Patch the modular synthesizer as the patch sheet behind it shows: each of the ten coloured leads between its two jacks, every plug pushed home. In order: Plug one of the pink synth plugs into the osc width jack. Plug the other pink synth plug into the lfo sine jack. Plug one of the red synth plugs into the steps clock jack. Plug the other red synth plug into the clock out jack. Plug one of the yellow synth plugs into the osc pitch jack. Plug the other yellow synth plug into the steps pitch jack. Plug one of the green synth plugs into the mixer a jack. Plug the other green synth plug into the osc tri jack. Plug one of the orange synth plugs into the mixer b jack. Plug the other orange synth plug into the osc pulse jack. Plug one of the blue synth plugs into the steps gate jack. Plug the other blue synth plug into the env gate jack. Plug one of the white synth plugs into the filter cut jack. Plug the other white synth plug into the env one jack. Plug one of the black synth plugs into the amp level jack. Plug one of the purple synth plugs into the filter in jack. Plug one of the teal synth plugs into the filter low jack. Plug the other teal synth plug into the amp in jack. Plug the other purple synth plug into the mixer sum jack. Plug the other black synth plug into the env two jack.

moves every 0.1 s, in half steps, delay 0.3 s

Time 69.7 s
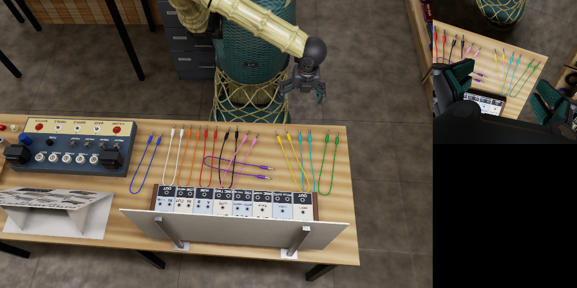C562 R557757427500600500600500492112e455663478

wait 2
R504500502502502498500
R510502505504502494500
R519504509505504490500
R525504512507506483500e489506493
R531504516509508479500e487506491
R535502520512510477500e483510487
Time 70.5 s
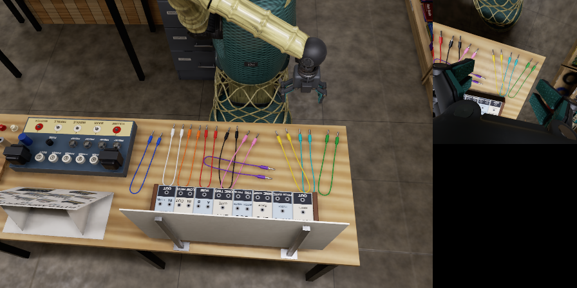C562 R559757428503600502600497491112e454663477

R543500519516514473500e481514483
R550498521518516469500e476518480
R552492520520520465500e472518478
R553484518521524462500e468522476
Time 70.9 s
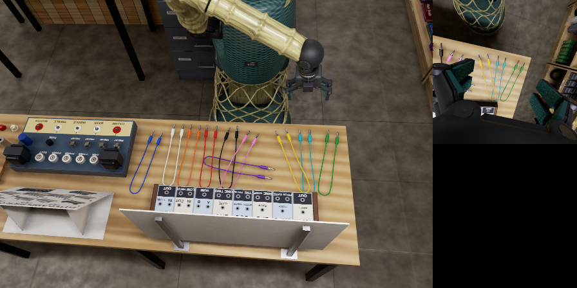C562 R566758432519598509597483483112e452664475

R557478514523526460500e466524472
R557472508525530460500e466528470
R554464500529534458500e462530471
R549458490531538458500e460534471
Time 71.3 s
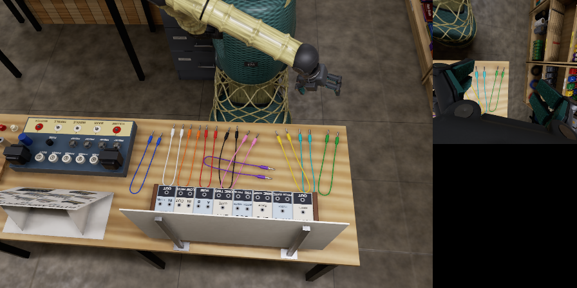C562 R578756435545588517586463464112e447668471

R543456479535544459500e460536469
R536456465537548459500e458538467
R525458454537550461500e456542467
R512460443539552463500e454544467
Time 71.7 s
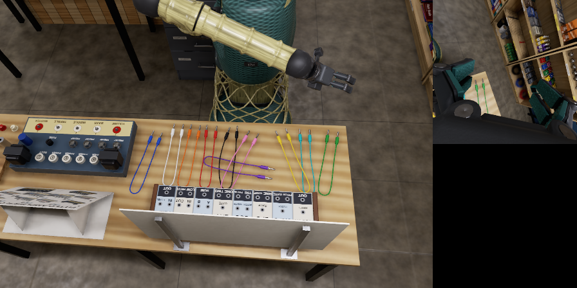C562 R589748435573566518559453435112e440674466

R499468434544556467500e454546469
R487482425546558471500e454548469
R474496420546560475500
R460510415549562478500
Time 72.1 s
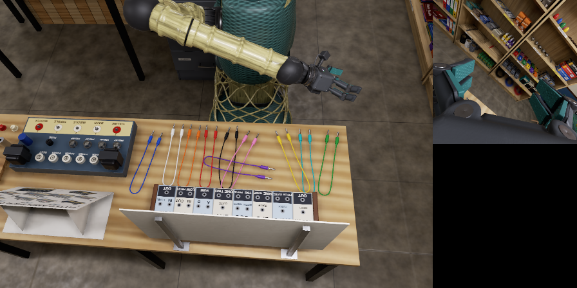C562 R594739424591541501517466407112e432681460

R446528418549562482500e454554473
R434544424551560488500e454556475
R425562435552560494500e456552477
R418574446552558498500e461550481
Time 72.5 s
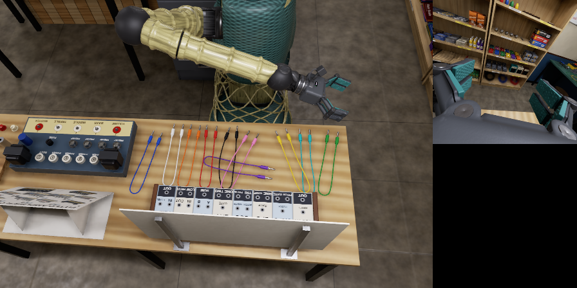C562 R587739406591530472470502405112e424690454

R415586462552556502500e463548483
R410594476553554506500e467546486
R407596493553550510500e467542490
R409598511551546514500e469540492
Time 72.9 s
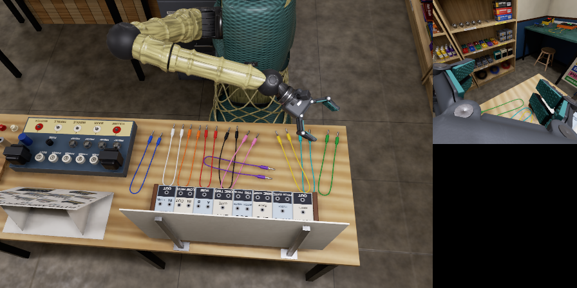C562 R570753393575542449435536434112e414701450

R410596525549542517500e473540492
R413590538549538519500e473538494
R415582548548536521500e477536494
R420574556546530523500e480532495
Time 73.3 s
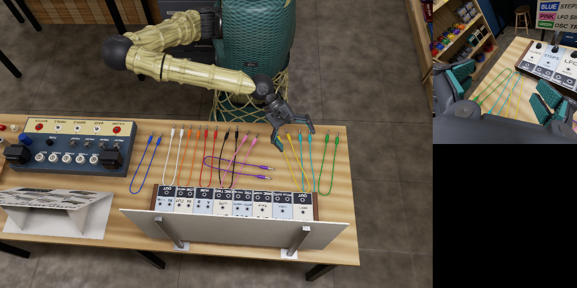C562 R550774393552567447415548478112e406711447

R426564559542526521500e480532497
R432554561540522521500e482530497
R438544563538518521500e486528495
R444536560533516520500e486526497
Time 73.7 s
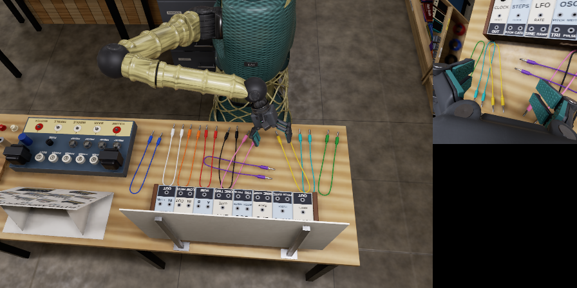C562 R532791403529588463408537515112e400720446

R450530556529514518500e488520499
R455522549527510516500e490520499
R463516543523508514500e490516499
R470512534517506513500e494514498
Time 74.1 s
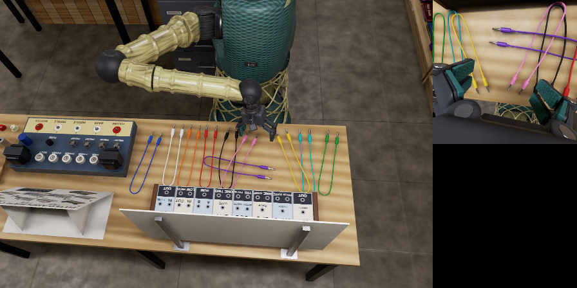C562 R519800416513598484408518534112e395726446

R478506528513504509500e496510498
R485504521511502507500e498508498
R493502511
R498502504504500502500
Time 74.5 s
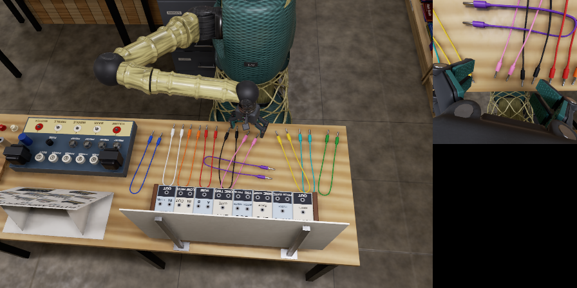C562 R512803425503600498409504541112e392730447

hold
hold
R502502500500502500500
R502504500500504500487
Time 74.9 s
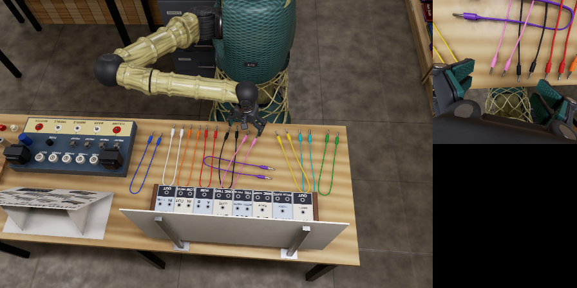C562 R510804427501600502409500542112e392731446

R502512500500506502500
R502524502500510502460
R502540502498510500460
R500552500498508500460
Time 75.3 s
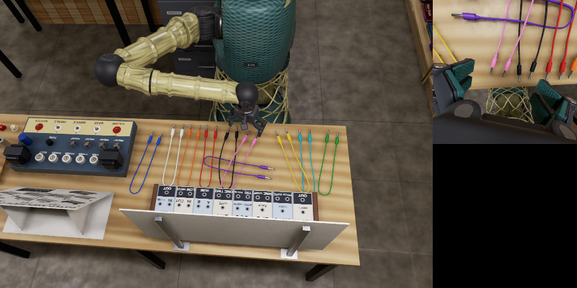C562 R510804427501600503410500544112e392731446

R500552498e499526488
R500544500500502500466e499528488
R500528500
R502514500
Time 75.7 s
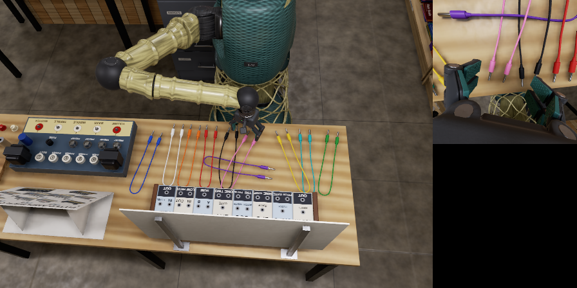C562 R510814427500600502413499549083e393733444

hold
hold
hold
R498500500500500500466
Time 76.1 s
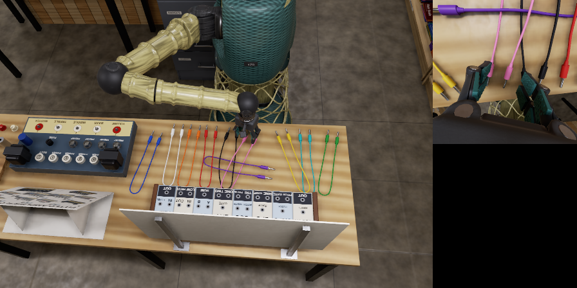C562 R511819427501600502413500550062e394737443

R496502496494500502500
R494504494488500505500
R493504492486500507500
R493506492487500509500
R495506492487502509500
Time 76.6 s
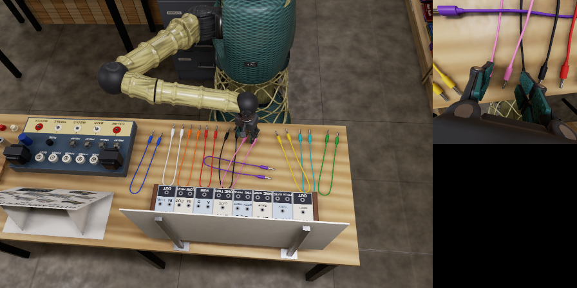C562 R510819427500600500413500550044e394737443

R495506492488502507500
R494506494488500507500
R494508494490500507500
R498508496492500505500
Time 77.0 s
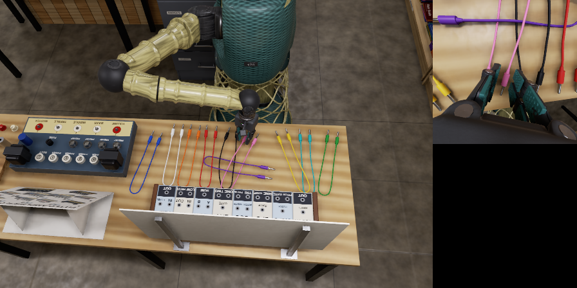C562 R509821425494599490413500550028e396733442

R498508496494500502500
R498510498
R500510500
R502510500
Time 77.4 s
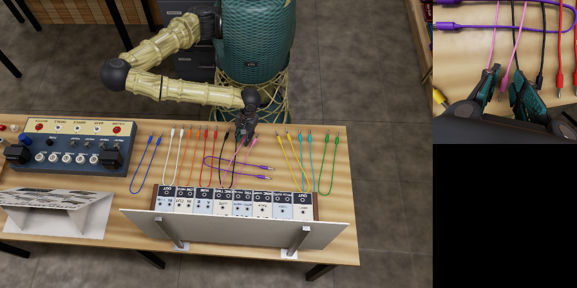C562 R507822424490598483414500550028e398732442

R502508500
R500508500
R500510502
R500510502
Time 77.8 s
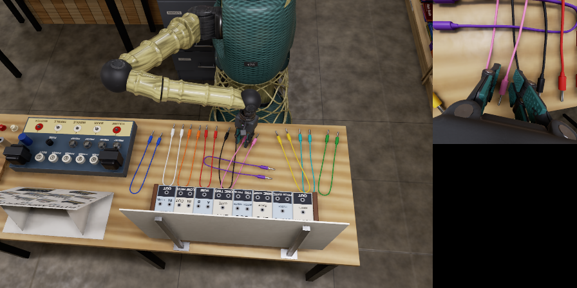C562 R507825423490598482414500550028e398733441

R502508500
R502500500
hold
hold
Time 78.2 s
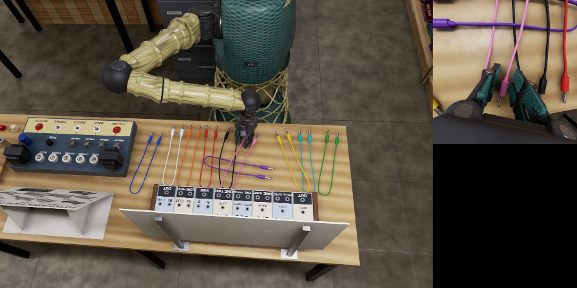C562 R507826424490598482414500550028e399733441

hold
R500500500
hold
R500500500500500500472
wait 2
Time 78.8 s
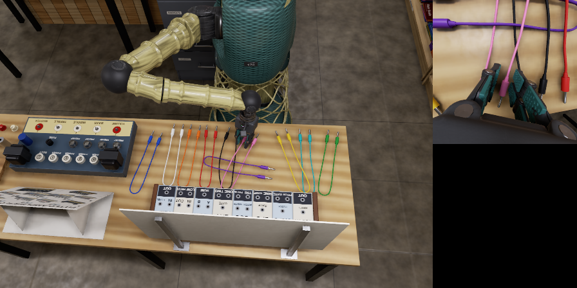C562 R507826423490598482414500550028e399733441

hold
hold
hold
hold
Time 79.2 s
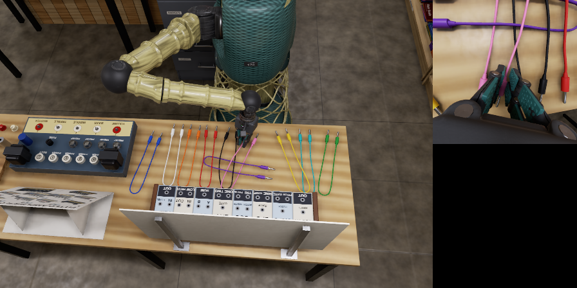C562 R507826423490598482414500550012e399733441

hold
hold
hold
hold
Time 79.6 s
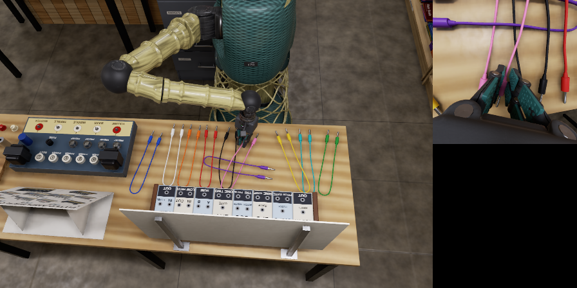C562 R507826423490598482414500550012e399733441

hold
R500492500
R500482500
R502454502
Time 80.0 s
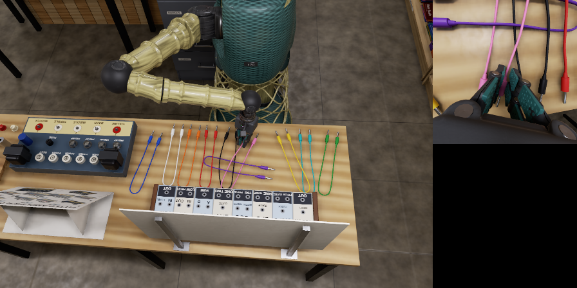C562 R507826423490598482414500550012e399733441

R502426500
R500396498498496502500e490450531
R500378498496492502500e487444537
R500372496494486504500e491440539
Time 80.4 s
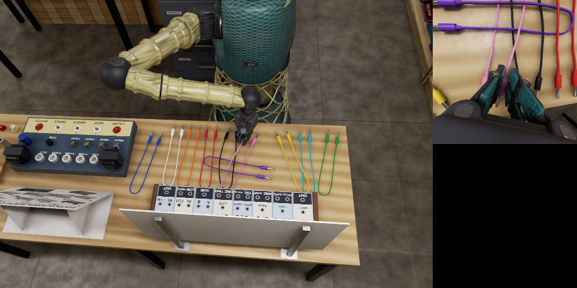C562 R507819423490598482414500550012e398730442

R499370492492480505500e493442541
R499368490492476505500e493448541
R499368488490474505500e491450541
R499370488488474505500e493454539
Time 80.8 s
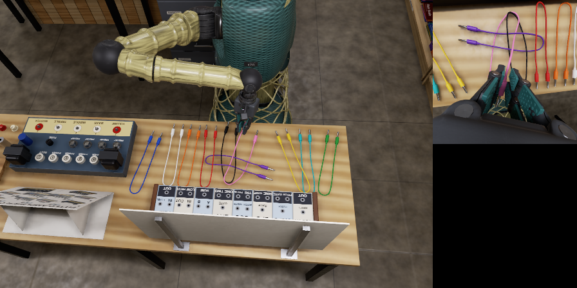C562 R507793423490597478410500543012e396718450

R499368488488474505500e493458539
R499368488488474505500e493464537
R501368488488474503500e494468534
R501370488488476501500e496470532
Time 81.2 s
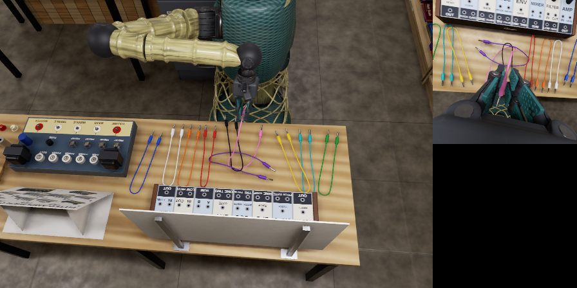C562 R507764420492595469403500525012e393708459

R499370490488478501500e500470528
R500372494492484501500e506468524
R502378496494490500500e514466521
R502392496e519466519
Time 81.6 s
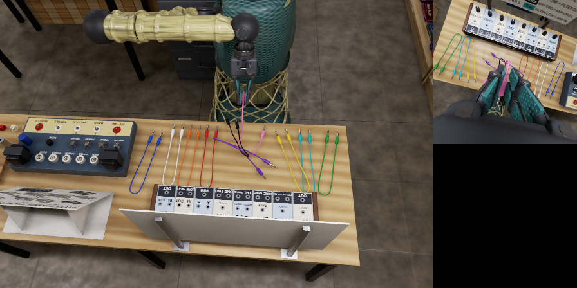C562 R507735417498592460400500506012e392700466

R502406498e521468515
R502420500e521472511
R502430500
R502436500e519470519
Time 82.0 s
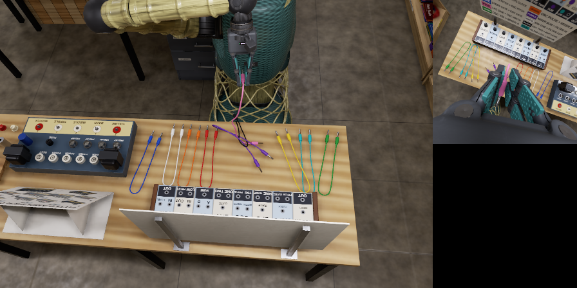C562 R506710416501590457400500499012e395693471

R502442502e519458537
R505454508e515462535
R507468514498498500500
R511486519
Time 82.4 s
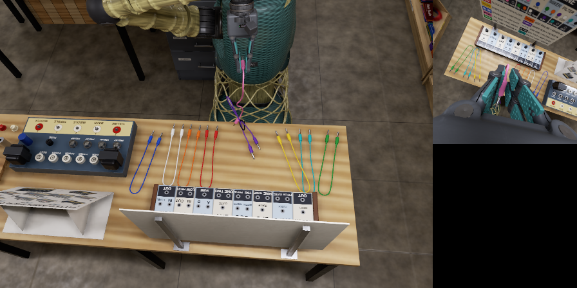C562 R507695416500590457400500499012e399687474

R516496527
R521500541
R523500546
R523500546
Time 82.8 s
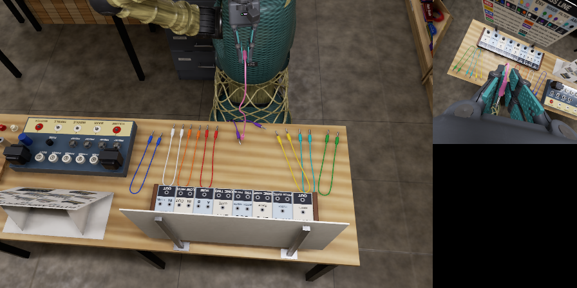C562 R508689420500590456400500499012e401681479

R523500544
R523500542
R521498541
R519498539e510492505
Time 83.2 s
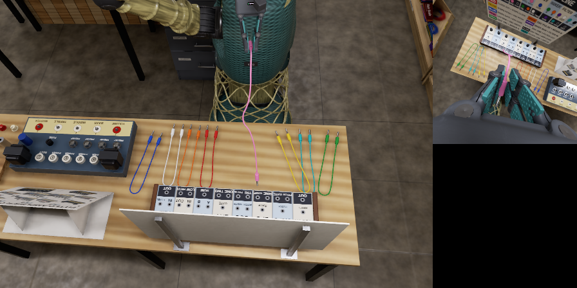C562 R513689429500590456400500499012e403678482

R519504537
R518516533
R516532533
R514562529
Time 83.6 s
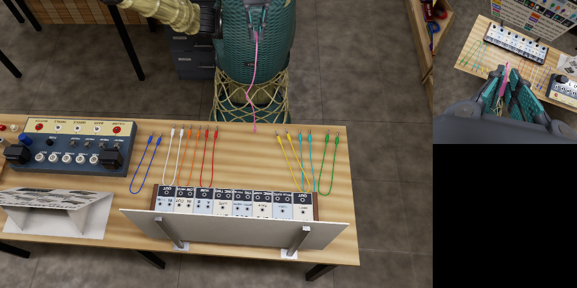C562 R517689438500590456400500499012e405675485

R512584521e489512489
R507572514e491514487
R505544510502500500500e495508490
R502518506
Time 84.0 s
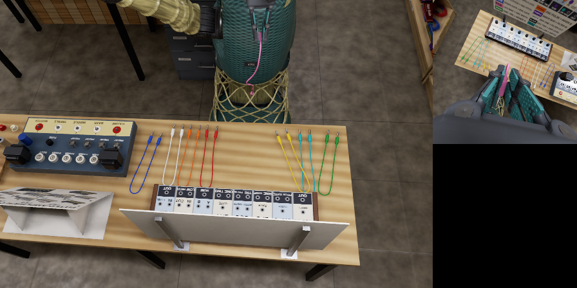C562 R521699445500590456400500499012e405675486

R502504502
hold
hold
hold
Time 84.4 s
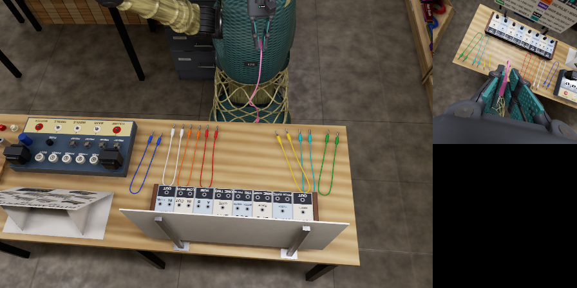C562 R522708447500590456400500499012e404677484

hold
hold
hold
hold
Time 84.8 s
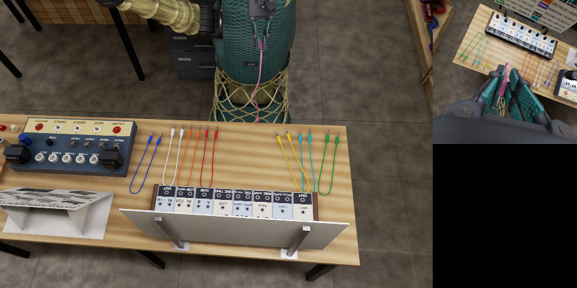C562 R522708446500590457400500499012e404677483

hold
hold
hold
hold
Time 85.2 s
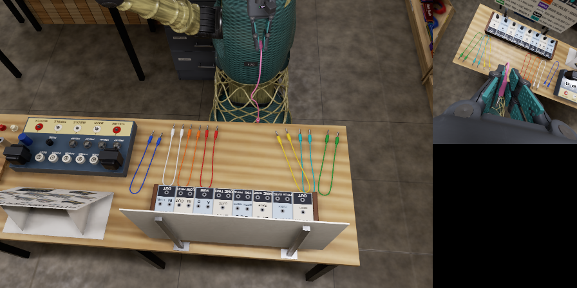C562 R522708446500590456400500499012e404677483

hold
hold
hold
hold
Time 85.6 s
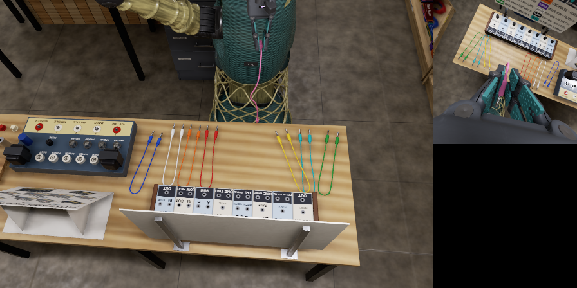C562 R522708446500590456400500499012e404677483

hold
hold
hold
hold
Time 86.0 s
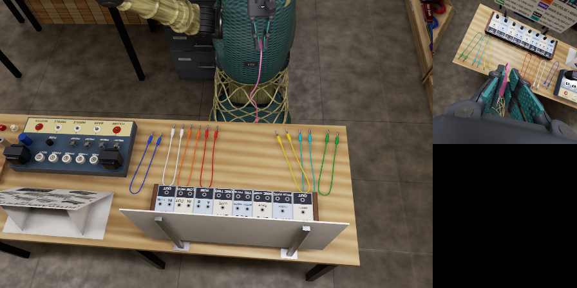C562 R522708446500590456400500499012e404677483

hold
hold
hold
hold
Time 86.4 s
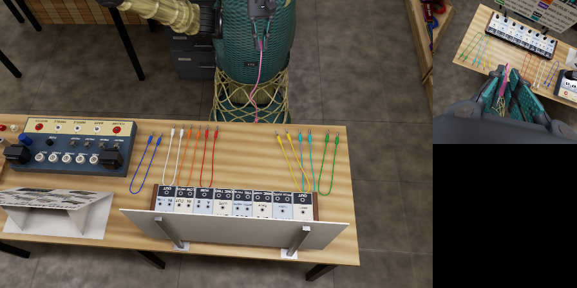C562 R522708446500590456400500499012e404677483

hold
hold
hold
hold
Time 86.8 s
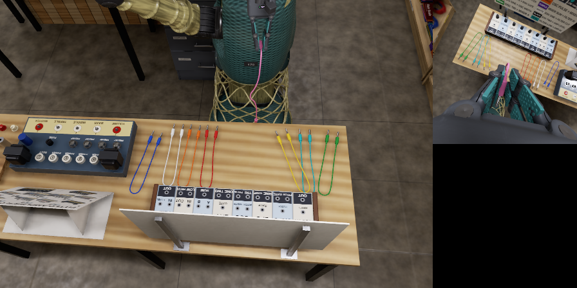C562 R522708446500590456400500499012e404677483

hold
hold
hold
hold
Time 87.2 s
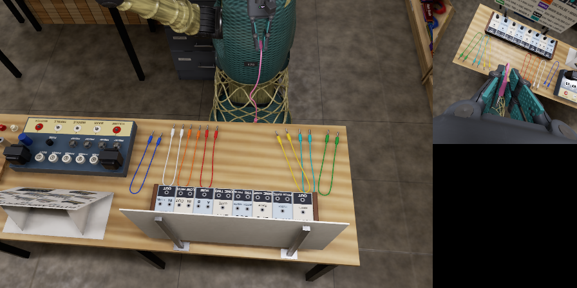C562 R522708446500590456400500499012e404677483

hold
hold
hold
hold
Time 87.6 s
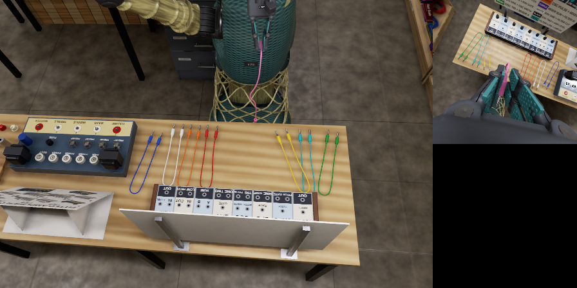C562 R522708446500590456400500499012e404677483

hold
hold
hold
hold
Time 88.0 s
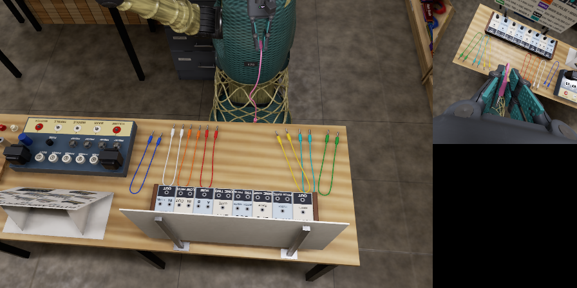C562 R522708446500590456400500499012e404677483

hold
hold
hold
hold
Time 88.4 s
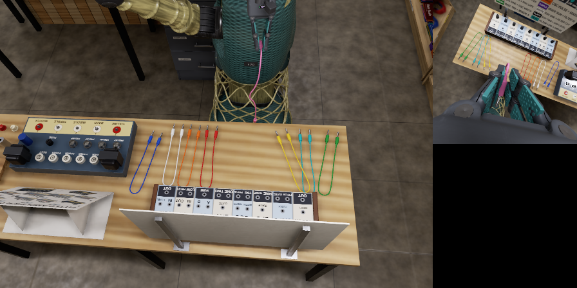C562 R522708446500590456400500499012e404677483

hold
hold
hold
hold
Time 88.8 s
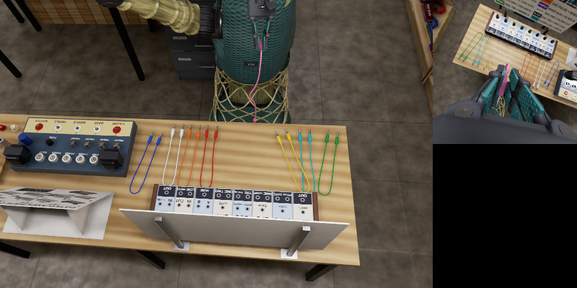C562 R522708446500590456400500499012e404677483

hold
hold
hold
hold
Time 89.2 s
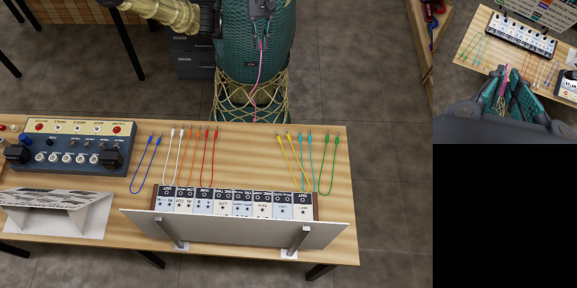C562 R522708446500590456400500499012e404677483

hold
hold
hold
hold
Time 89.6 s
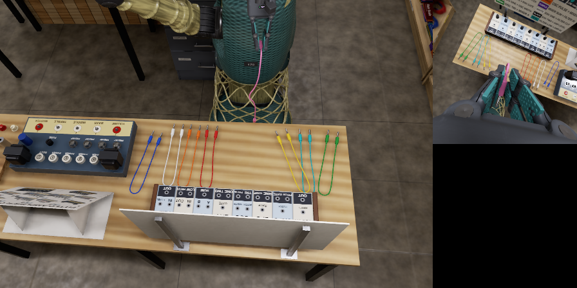C562 R522708446500590456400500499012e404677483

hold
hold
hold
hold
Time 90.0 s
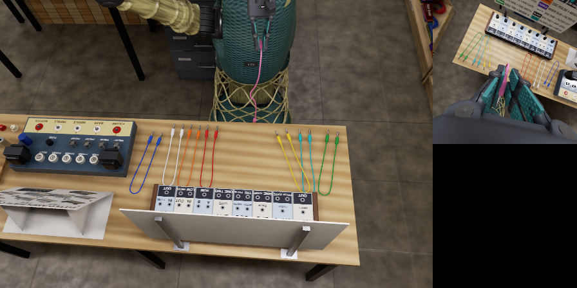C562 R522708446500590456400500499012e404677483

hold
hold
hold
hold
